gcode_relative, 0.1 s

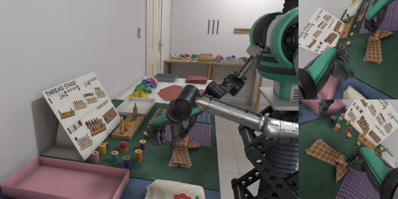R 371 96 57, -1 4 -100, 99 11 0, 0, tips 8 58 120, 17 63 126, 4 71 125, -13 61 121, -28 63 109. L 424 303 114, 0 0 -100, -71 71 -1, 41, tips 15 -19 125, 21 -75 126, 4 -75 126, -13 -75 122, -28 -77 109. Base. Camera 319 1011 496, 22 -93 -30, -97 -23 1

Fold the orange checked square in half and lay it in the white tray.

T1 G91 G1 X-0.2 Y-0.2 Z-3.1
T2 G91 G1 X0.9 Y-0.3 Z-1.7 A0.0 B0.1 C-1.1 S45.2
T2 M100 (thumb) -0.1 1.6 0.0
T2 M100 (index) 0.1 -1.2 0.0
